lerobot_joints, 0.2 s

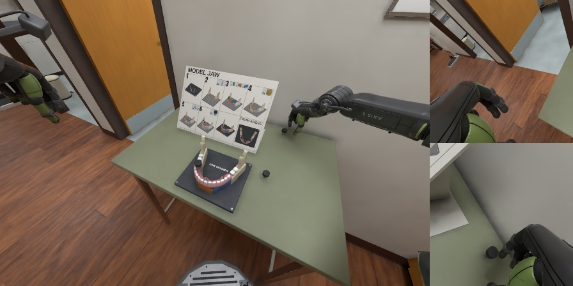R joints 106 56 -116 81 -97 45 -150, 609 -373 938, 0 0 -100, 100 0 0, 25, tips 15 19 124, 15 75 126, 6 43 74, -10 40 66, -22 39 59. L joints 131 70 -96 112 79 -102 65, 433 370 1156, 1 1 -100, -86 -50 -2, 40, tips 15 -19 125, 24 -74 126, 6 -74 125, -10 -40 66, -22 -39 59. Torso joints 382. Base. Head -3 44. Camera 104 -4 1354, 72 -3 -70, -5 -100 0
{"right_j1.pos": 106.2, "right_j2.pos": 56.2, "right_j3.pos": -116.3, "right_j4.pos": 80.5, "right_j5.pos": -97.3, "right_j6.pos": 45.3, "right_j7.pos": -149.7, "right_grip.pos": 26, "right_thumb_x.pos": 15.0, "right_thumb_y.pos": 19.4, "right_thumb_z.pos": 124.5, "right_index_x.pos": 15.0, "right_index_y.pos": 74.6, "right_index_z.pos": 125.8, "right_middle_x.pos": 5.8, "right_middle_y.pos": 43.5, "right_middle_z.pos": 74.4, "right_ring_x.pos": -9.8, "right_ring_y.pos": 40.3, "right_ring_z.pos": 65.8, "right_little_x.pos": -21.7, "right_little_y.pos": 38.8, "right_little_z.pos": 59.3, "left_j1.pos": 130.8, "left_j2.pos": 69.7, "left_j3.pos": -95.8, "left_j4.pos": 112.0, "left_j5.pos": 78.7, "left_j6.pos": -101.5, "left_j7.pos": 65.4, "left_grip.pos": 42, "left_thumb_x.pos": 15.1, "left_thumb_y.pos": -19.4, "left_thumb_z.pos": 124.6, "left_index_x.pos": 24.1, "left_index_y.pos": -74.2, "left_index_z.pos": 125.6, "left_middle_x.pos": 6.4, "left_middle_y.pos": -74.3, "left_middle_z.pos": 125.0, "left_ring_x.pos": -9.9, "left_ring_y.pos": -40.1, "left_ring_z.pos": 66.0, "left_little_x.pos": -21.6, "left_little_y.pos": -39.5, "left_little_z.pos": 59.3, "t1.pos": 382.0, "forward.pos": 0.0, "left.pos": 0.0, "turn_left.pos": 0.0, "pan.pos": -2.6, "tilt.pos": 44.2}

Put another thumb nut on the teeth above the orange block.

{"right_j1.pos": 104.0, "right_j2.pos": 52.3, "right_j3.pos": -114.9, "right_j4.pos": 73.6, "right_j5.pos": -93.9, "right_j6.pos": 44.8, "right_j7.pos": -153.6, "right_grip.pos": 26, "right_thumb_x.pos": 15.1, "right_thumb_y.pos": 18.9, "right_thumb_z.pos": 124.5, "right_index_x.pos": 14.9, "right_index_y.pos": 74.6, "right_index_z.pos": 125.8, "right_middle_x.pos": 5.7, "right_middle_y.pos": 43.5, "right_middle_z.pos": 74.6, "right_ring_x.pos": -9.8, "right_ring_y.pos": 40.2, "right_ring_z.pos": 66.1, "right_little_x.pos": -21.5, "right_little_y.pos": 38.8, "right_little_z.pos": 59.3, "left_j1.pos": 130.7, "left_j2.pos": 69.7, "left_j3.pos": -95.9, "left_j4.pos": 111.9, "left_j5.pos": 78.7, "left_j6.pos": -101.5, "left_j7.pos": 65.4, "left_grip.pos": 42, "left_thumb_x.pos": 15.3, "left_thumb_y.pos": -19.2, "left_thumb_z.pos": 124.6, "left_index_x.pos": 24.0, "left_index_y.pos": -74.6, "left_index_z.pos": 125.5, "left_middle_x.pos": 6.3, "left_middle_y.pos": -75.0, "left_middle_z.pos": 125.8, "left_ring_x.pos": -9.9, "left_ring_y.pos": -40.5, "left_ring_z.pos": 65.8, "left_little_x.pos": -21.6, "left_little_y.pos": -39.6, "left_little_z.pos": 59.1, "t1.pos": 382.0, "forward.pos": 0.0, "left.pos": 0.0, "turn_left.pos": 0.0, "pan.pos": -2.6, "tilt.pos": 44.2}
